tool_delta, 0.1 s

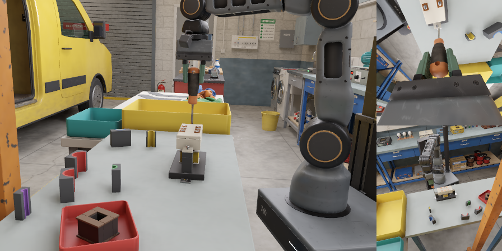R 18 79 926, 0 100 -4, -100 0 8, 32. Base. Camera 298, 1 22 97, 100 -4 0

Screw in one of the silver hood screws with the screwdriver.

R504500500500505500468
